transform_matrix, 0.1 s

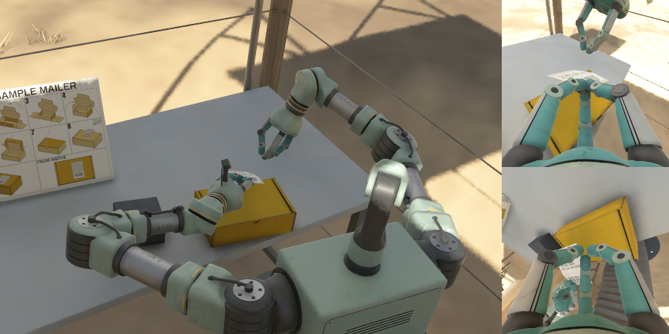R 641 -122 186, 1 42 -91, -88 -43 -21, 7, tips 0 -11 146, 10 6 146, -10 6 145. L 545 -8 188, 64 -73 -24, -48 -63 61, 0, tips 0 7 146, 6 -2 145, -6 -4 147. Base. Camera -630 634 1291, 69 -39 -62, -40 -91 12
right matrix: 0.481 -0.877 0.010 0.641 -0.796 -0.432 0.424 -0.122 -0.367 -0.211 -0.906 0.186; gripper: 0.007; thumb: 0.000 -0.011 0.146; index: 0.010 0.006 0.146; middle: -0.010 0.006 0.145
left matrix: 0.596 -0.484 0.641 0.545 0.277 -0.626 -0.729 -0.008 0.754 0.612 -0.239 0.188; gripper: 0.000; thumb: 0.000 0.007 0.146; index: 0.006 -0.002 0.145; middle: -0.006 -0.004 0.147
base: 0.000 0.000 0.000

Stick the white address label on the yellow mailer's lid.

right matrix: 0.479 -0.878 0.011 0.634 -0.798 -0.430 0.423 -0.075 -0.366 -0.212 -0.906 0.180; gripper: 0.008; thumb: 0.000 -0.012 0.147; index: 0.011 0.007 0.147; middle: -0.010 0.007 0.147
left matrix: 0.618 -0.458 0.639 0.544 0.272 -0.639 -0.720 -0.043 0.738 0.619 -0.271 0.179; thumb: 0.000 -0.001 0.140; index: -0.006 0.004 0.137; middle: 0.007 0.005 0.138
